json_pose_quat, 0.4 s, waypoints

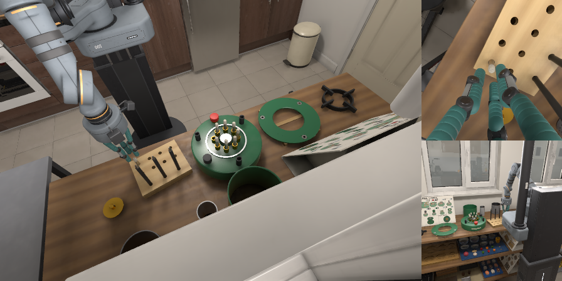R 543 -43 103, 0 0 -100, 20 98 0, 21. Base. Camera 1011 122 687, -56 15 -82, 38 92 -9
{"arm": {"position": [0.543, -0.043, 0.103], "rotation": [0.002, 0.102, 0.995, 0.001], "gripper": 0.021}, "base": [0.000, 0.000, 0.000]}

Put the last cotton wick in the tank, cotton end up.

{"arm": {"position": [0.542, -0.043, 0.063], "rotation": [0.002, 0.102, 0.995, 0.000]}}
